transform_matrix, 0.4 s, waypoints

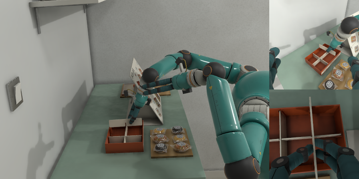R 597 87 81, 42 4 -91, 22 -97 6, 0, tips 0 -8 145, 12 7 147, -12 7 146. L 404 302 313, 83 -42 -35, -49 -86 -14, 126, tips 0 75 145, 12 -74 147, -12 -74 147. Base. Camera 142 1418 671, 29 -91 -30, -96 -29 -6
right matrix: 0.881 0.223 0.418 0.597 0.228 -0.973 0.038 0.087 0.415 0.061 -0.908 0.081; gripper: 0.000; thumb: 0.000 -0.008 0.145; index: 0.012 0.007 0.147; middle: -0.012 0.007 0.146
left matrix: 0.245 -0.494 0.834 0.404 -0.290 -0.858 -0.424 0.302 0.925 -0.138 -0.353 0.313; gripper: 0.126; thumb: 0.000 0.075 0.145; index: 0.012 -0.074 0.147; middle: -0.012 -0.074 0.147
base: 0.000 0.000 0.000

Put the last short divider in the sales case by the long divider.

right matrix: 0.878 0.222 0.424 0.597 0.230 -0.973 0.034 0.087 0.420 0.068 -0.905 0.077; thumb: 0.000 0.004 0.139; index: 0.012 -0.003 0.142; middle: -0.012 -0.003 0.142
left matrix: 0.245 -0.494 0.834 0.404 -0.290 -0.858 -0.424 0.302 0.925 -0.138 -0.354 0.313
